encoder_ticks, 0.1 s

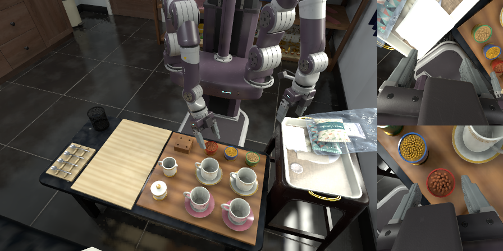R joints -34 -1 73 93 -44 -19 20, 334 55 77, 25 44 -86, 87 -50 0, 74. L joints 40 4 0 146 0 30 0, 231 333 223, 0 0 -100, 65 -76 0, 78. Torso joints 364. Base. Camera 937 179 822, -64 -23 -73, -33 94 -1
1663,2042,2882,3105,1544,1837,2272,74,2505,2094,2052,3708,2050,2384,2050,78,364,0,0,2048

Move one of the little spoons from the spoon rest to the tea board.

1665,2026,2822,3167,1503,1848,2312,74,2505,2094,2051,3707,2050,2386,2050,78,364,0,0,2048
